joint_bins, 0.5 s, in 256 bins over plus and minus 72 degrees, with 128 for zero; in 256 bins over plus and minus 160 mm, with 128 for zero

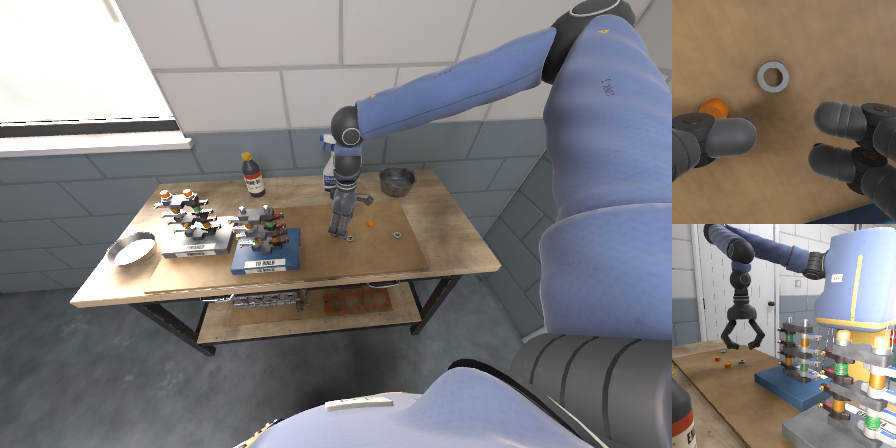R joints 112 39 -121 120 -67 6 24, 652 -195 80, 0 1 -100, -81 58 1, 34, tips 0 -29 158, 15 27 160, -15 27 160. Torso joints 699. Base. Head -15 45. Camera 135 -27 656, 67 -18 -72, -26 -97 0

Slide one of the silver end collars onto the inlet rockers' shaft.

125 130 124 127 130 124 129 56 128 128 128 128 128 128 128 128 128 127 128 128 128 128 128
